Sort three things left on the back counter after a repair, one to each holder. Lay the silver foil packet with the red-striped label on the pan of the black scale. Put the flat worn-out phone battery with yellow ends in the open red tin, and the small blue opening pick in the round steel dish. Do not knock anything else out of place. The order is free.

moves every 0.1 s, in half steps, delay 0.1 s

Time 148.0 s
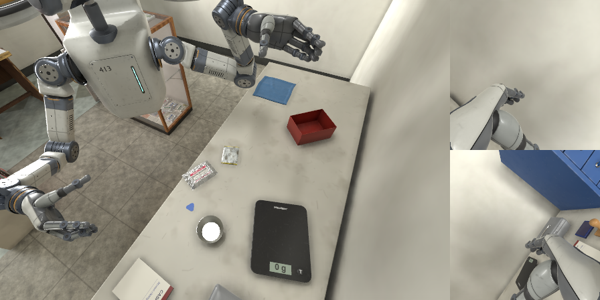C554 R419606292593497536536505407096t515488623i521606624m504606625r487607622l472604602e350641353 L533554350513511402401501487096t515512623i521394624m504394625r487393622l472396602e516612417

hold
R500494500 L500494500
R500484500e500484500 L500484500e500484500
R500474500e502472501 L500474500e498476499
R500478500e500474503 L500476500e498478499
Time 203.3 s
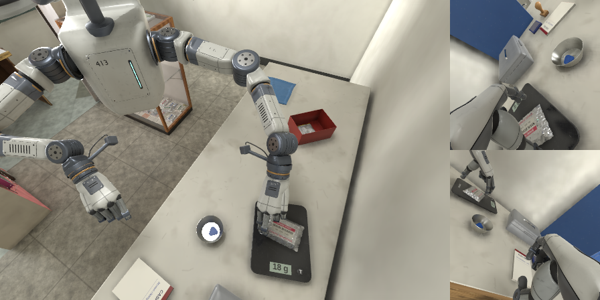C554 R427637295519594471571466438019t517523606i517571608m506544574r490540566l479539560e332595333 L530650300521597486542504591093t515507624i523399625m506399626r490460565l479461560e514587387

L461462563485486507500
L457462568484484505500
L456464567484484505500
L460470555485488507500
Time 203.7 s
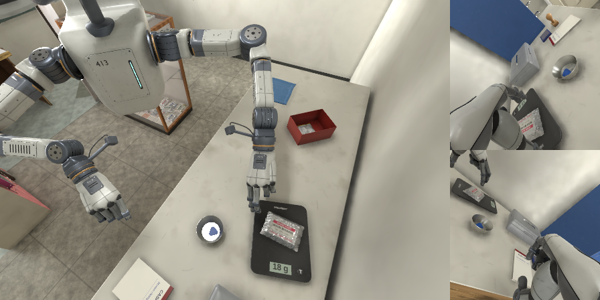C554 R427637295519594471571466438019t517523606i517571608m506544574r490540566l479539560e332595333 L522641313520595476530517594093t515507624i523399625m506399626r490460566l479461560e520579407

L473478537491490506500
L485488521496494502500
hold
hold
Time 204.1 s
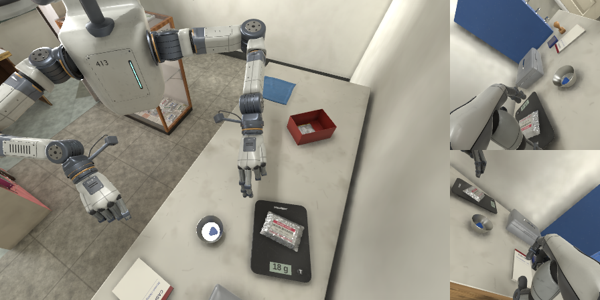C554 R427637295519594471571466438019t517523606i517571608m506544574r490540566l479539560e332595333 L516637320519594471524525594093t515507624i523399625m506399626r490460566l479461560e521580421

hold
L500500500
hold
hold
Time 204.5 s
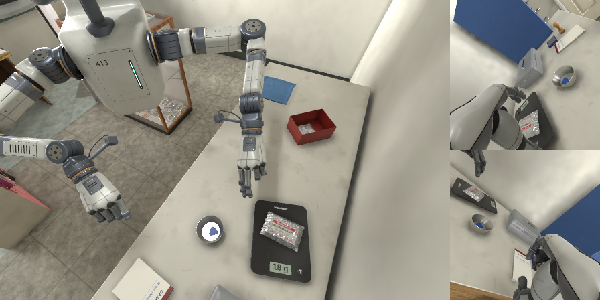C554 R427637295519594471571466438019t517523606i517571608m506544574r490540566l479539560e332595333 L516637320519594471524524594093t515507624i523399625m506399626r490460566l479461560e521580421

hold
hold
hold
hold
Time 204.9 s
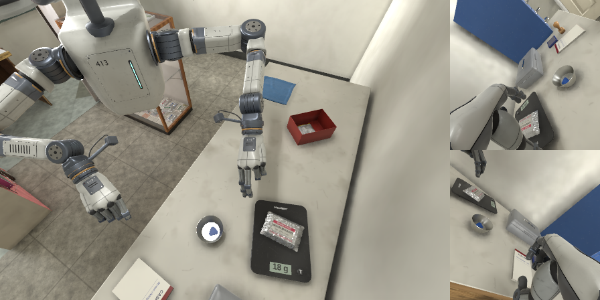C554 R427637295519594471571466438019t517523606i517571608m506544574r490540566l479539560e332595333 L516637320519594471524524594093t515507624i523399625m506399626r490460566l479461560e521580421

hold
hold
hold
hold
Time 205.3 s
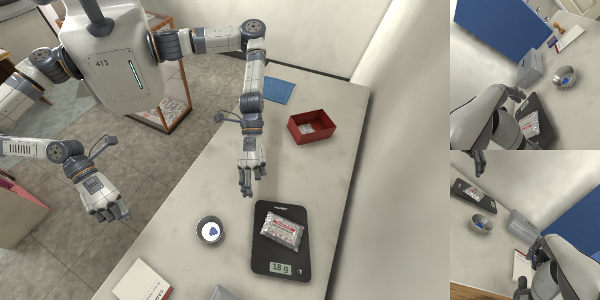C554 R427637295519594471571466438019t517523606i517571608m506544574r490540566l479539560e332595333 L516637320519594471524524594093t515507624i523399625m506399626r490460566l479461560e521580421

done
